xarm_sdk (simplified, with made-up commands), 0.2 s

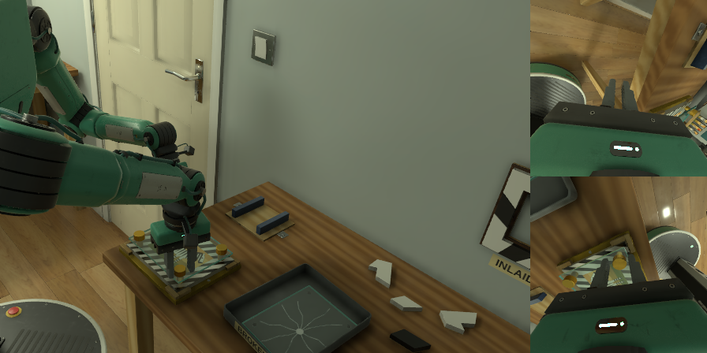R 554 -135 858, 0 1 -100, -83 -56 -1, 36. L 483 215 778, 38 -33 -86, 65 -57 51, 13. Base. Camera 713 -883 1529, 0 87 -49, 99 6 10
right.set_servo_cartesian([553.9, -135.3, 858.4, -179.6, 0.5, -56.1])
right.set_gripper_position(275)
left.set_servo_cartesian([483.1, 214.8, 778.3, 149.4, 0.0, 49.0])
left.set_gripper_position(97)
base.move(0.0, 0.0, 0.0)

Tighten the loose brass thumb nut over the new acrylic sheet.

right.set_servo_cartesian([553.4, -135.0, 858.3, -179.3, 0.1, -29.0])
left.set_servo_cartesian([483.3, 215.2, 778.8, 149.4, 0.0, 49.0])
base.move(0.1, 0.0, 0.0)
